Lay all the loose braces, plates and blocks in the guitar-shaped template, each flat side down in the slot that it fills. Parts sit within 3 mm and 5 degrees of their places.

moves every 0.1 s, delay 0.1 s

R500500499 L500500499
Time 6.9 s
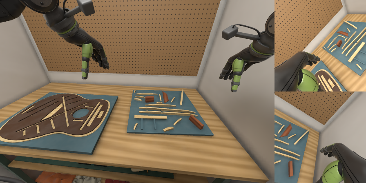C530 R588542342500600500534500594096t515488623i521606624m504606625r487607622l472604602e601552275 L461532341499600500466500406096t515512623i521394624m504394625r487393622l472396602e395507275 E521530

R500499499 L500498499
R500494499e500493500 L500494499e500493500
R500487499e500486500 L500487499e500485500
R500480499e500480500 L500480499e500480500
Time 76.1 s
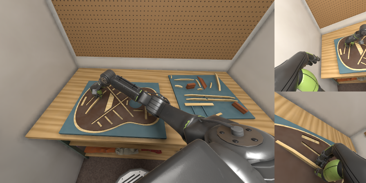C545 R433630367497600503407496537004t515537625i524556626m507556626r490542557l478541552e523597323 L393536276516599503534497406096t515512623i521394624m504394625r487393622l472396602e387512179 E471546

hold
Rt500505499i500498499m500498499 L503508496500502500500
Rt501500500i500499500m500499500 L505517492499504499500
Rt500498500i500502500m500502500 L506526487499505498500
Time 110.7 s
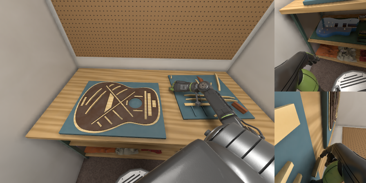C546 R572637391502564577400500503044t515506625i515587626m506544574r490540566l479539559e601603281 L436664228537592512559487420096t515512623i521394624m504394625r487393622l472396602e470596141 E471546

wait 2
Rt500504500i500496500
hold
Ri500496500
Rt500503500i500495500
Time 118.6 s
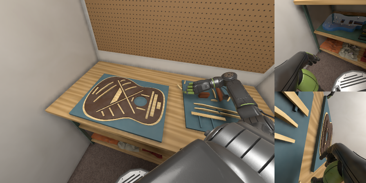C545 R585628377462566565414500450031t515515624i515578626m506543574r490540566l479539560e608594289 L435667232537592512558487420096t515512623i521394624m504394625r487393622l472396602e469599144 E471546

R496498504496517498500t500509500i500493500
R496498505496518499500t500509500i500493499
R496498505496518499500t501503499i501493498m500500499l500500499
R496499505496518499500t500503500i500497500m500501500l501500500
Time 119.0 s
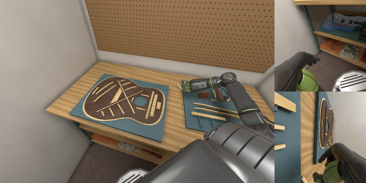C545 R585627379484571568403500477013t515527625i515566625m506543574r490540566l479539560e609596282 L435667232537592512558487420096t515512623i521394624m504394625r487393622l472396602e469599144 E471546

R496499506496518499500t500502500i500498500e504498491
R496500506496518500500t500506499i500495499m500500498r500500498l500501498e505496493
R496500506495518500500t500501500i500498500m500499500r499500500l499500500
R496500505495519500500i500502500m500500501r500500501l500500501
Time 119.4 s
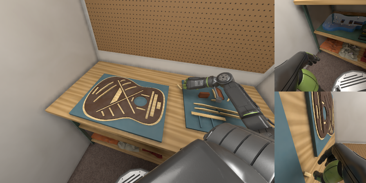C545 R585626381500575566400500500008t515530624i515562625m506544573r490540565l479539559e610595279 L435667232537592512558487420096t515512623i521394624m504394625r487393622l472396602e469600144 E471546

R496499506496519501500
R496500506496518501500
R497500506496518501500
R497500506496518501500
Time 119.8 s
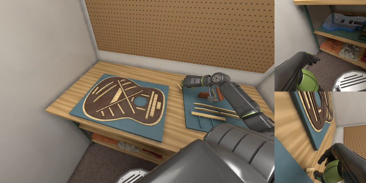C545 R584626384519580557405500531009t515530624i516564625m506544574r490540566l479539560e612593279 L436667232537592512558487420096t515512623i521394624m504394625r487393622l472396602e469599144 E471546

R497500507496518502500
R497500507496518502500
R498499507496519502500
R498500506496519503500
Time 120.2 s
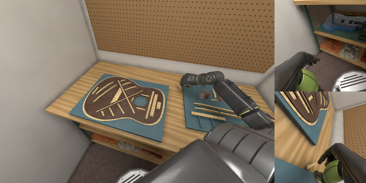C545 R584626386529584546415500552009t515530624i516564625m506544574r490540566l479539560e612591282 L435667232537592512558487420096t515512623i521394624m504394625r487393622l472396602e469599144 E471546

R498500506497518503500
R498500506497518503500
R498500507497519503500
R498500507498519503500
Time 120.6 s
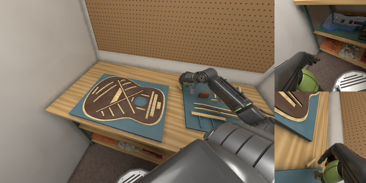C545 R584626388537588531435500576009t515530624i516564625m506544574r490540566l479539560e610591288 L436667232537592512558487420096t515512623i521394624m504394625r487393622l472396602e469599144 E471546

R499500507498518504500
R499500506498518504500
R499500506498517503500
R499500504499511502500
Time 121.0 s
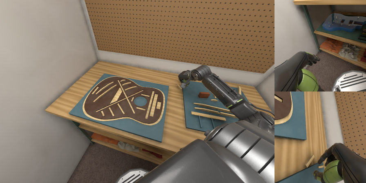C545 R583626390538591519455500589009t515530624i516564625m506544574r490540566l479539560e608591292 L436667232537592512558487420096t515512623i521394624m504394625r487393622l472396602e469599144 E471546

hold
hold
hold
R499501503500507502500
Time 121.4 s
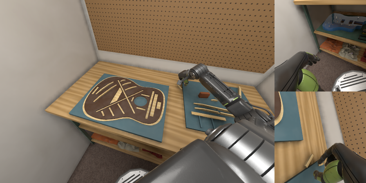C545 R583625391538591514464500593009t515530624i516564625m506544574r490540566l479539560e606591294 L436667231537592512558487420096t515512623i521394624m504394625r487393622l472396602e469599144 E471546

R499501506499515504500
R499500507499518504500
R500500507499518504500
R500500506499518504500
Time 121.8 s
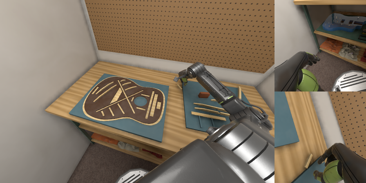C545 R583626393535594506484500599009t515530624i516564625m506544574r490540566l479539560e602593300 L435667232537592512558487420096t515512623i521394624m504394625r487393622l472396602e469599144 E471546

R500501506500519504500
R500501506501518504500
R499501506501518504500
R500500506501518504500
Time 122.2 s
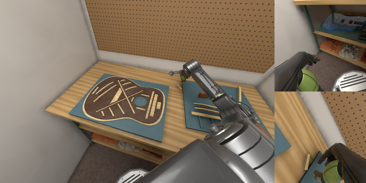C545 R583626395530595497509500600009t515530624i516564625m506544574r490540566l479539560e597596304 L436667232537592512558487420096t515512623i521394624m504394625r487393622l472396602e469599144 E471546

R500501506501518504500
R500501505502518504500
R499501505502518504500
R500501506502518504500
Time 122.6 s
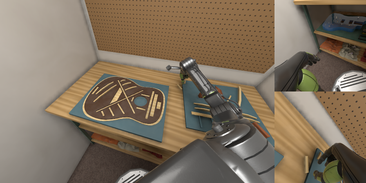C545 R583626397521597492536500593009t515530624i516564625m506544574r490540566l479539560e591598309 L436667232537592512558487420096t515512623i521394624m504394625r487393622l472396602e469599144 E471546

R500502506502518504500
R500501505503518503500
R500501505503518503500
R500502505503518503500
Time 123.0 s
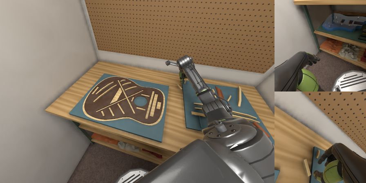C545 R583627400513599490560500580009t515530624i516564625m506544574r490540566l479539560e584599313 L436667232537592512558487420096t515512623i521394624m504394625r487393622l472396602e469599144 E471546

R500502505504518503500
R499503505504518503500
R500503505504518502500
R500504504504518502500
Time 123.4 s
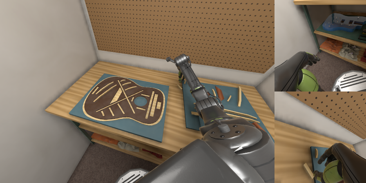C545 R582627402505600493579500561009t515530624i516564625m506544574r490540566l479539560e577600318 L436667231537592512558487420096t515512623i521394624m504394625r487393622l472396602e469599144 E471546

R500505504504518502500
R500506504504516502500
R499507503503513501500
R500510502502508500500
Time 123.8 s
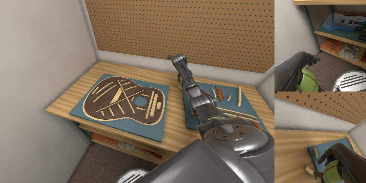C545 R582629404501600498592500539009t515530624i516564625m506544574r490540566l479539560e571599321 L436667232537592512558487420096t515512623i521394624m504394625r487393622l472396602e469599144 E471546

R500512501501504500500
R500509500
hold
hold
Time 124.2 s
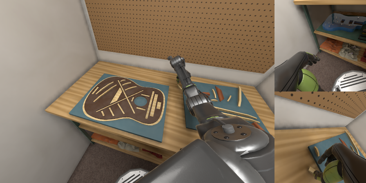C545 R582633405500600499595500531009t515530624i516564625m506544574r490540566l479539560e569600322 L436667231537592512558487420096t515512623i521394624m504394625r487393622l472396602e469599144 E471546

R499500499
hold
R500501499
R499504497
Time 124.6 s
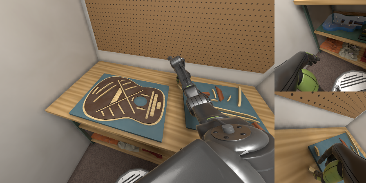C545 R582633404500600499595500531009t515530624i516564625m506544574r490540566l479539560e569600322 L436667231537592512558487420096t515512623i521394624m504394625r487393622l472396602e469599144 E471546

R499507495500501500500
R499511494500501501500
R499512495
R499513497
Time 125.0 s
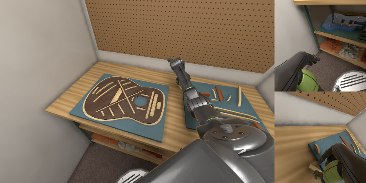C545 R582637403499600499595501530009t515530624i516564625m506544574r490540566l479539560e569602320 L436667231537592512558487420096t515512623i521394624m504394625r487393622l472396602e469599144 E471546

R499513499
R499511500
R499508500
R499505500
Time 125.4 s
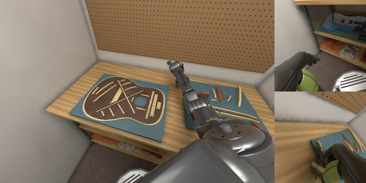C545 R582642402499600499595501530009t515530624i516564625m506544574r490540566l479539560e569603319 L436667231537592512558487420096t515512623i521394624m504394625r487393622l472396602e469599144 E471546

hold
hold
R500501500
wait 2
Rt500505500i500497501
hold
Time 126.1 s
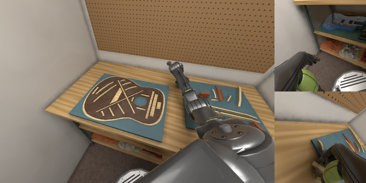C545 R582643402499600499595501530009t515530624i516564625m506544574r490540566l479539560e569604319 L436667231537592512558487420096t515512623i521394624m504394625r487393622l472396602e469599144 E471546

Rt500505500i500496500
R499501499t500504500i501493500
Rt500504500
Rt500501499i500497499
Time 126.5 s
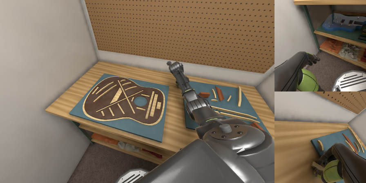C545 R582642402499600500595501530002t515535625i516560626m506544574r490540566l479539560e569604319 L436667232537592512558487420096t515512623i521394624m504394625r487393622l472396602e469599144 E471546

Rt501506498i501494497m500500498r500500498l500500498
Rt501508497i501493497m500500497r500500497
Rm500500497r500500497l501500497
R500501500i501493498m500500497r500500497
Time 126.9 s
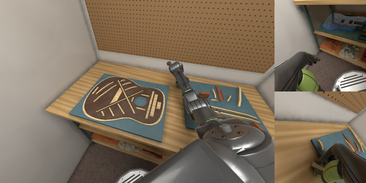C545 R582643402499600499595501530001t515535624i516558625m506544573r490540564l479539558e569604319 L436667231537592512558487420096t515512623i521394624m504394625r487393622l472396602e469599144 E471546

Rm500500497r500500497l501500497
Rm500500497r500500497
hold
R500499500m500500497r500501498l500501498
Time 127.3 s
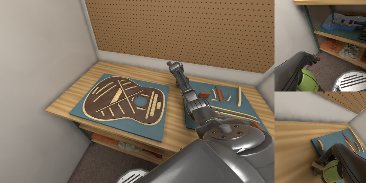C545 R582643402499600499595501530001t515536624i516558625m506544569r491540561l479539555e569604319 L436667232537592512558487420096t515512623i521394624m504394625r487393622l472396602e469599144 E471546

R499497500
R499494500m500500497r499501498
R500490500
R500485500r499501499l500501499
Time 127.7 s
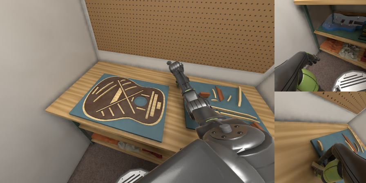C545 R582641402499600499595501530001t515536624i516559626m507544566r490541559l479540553e569604319 L436667231537592512558487420096t515512623i521394624m504394625r487393622l472396602e469599144 E471546

R499481500
R499478500
R500477500
R500482500
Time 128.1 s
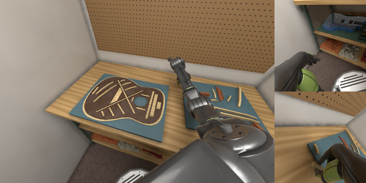C545 R582632402499600500595501530001t515536624i516559626m507544565r490541558l478541552e570601321 L436667231537592512558487420096t515512623i521394624m504394625r487393622l472396602e469599144 E471546

R500488500
R499494500
R499498500
hold
